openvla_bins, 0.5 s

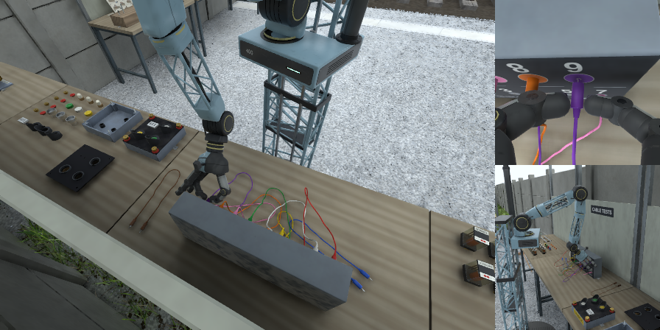R -141 125 797, -16 97 17, -88 -22 43, 13, tips 0 -20 158, 30 113 167, 0 17 160, -30 111 168. Camera 855, -3 -62 -78

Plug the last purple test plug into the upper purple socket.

132 127 137 132 130 128 14 128 131 128 128 132 124 128 125 128 128 135 122
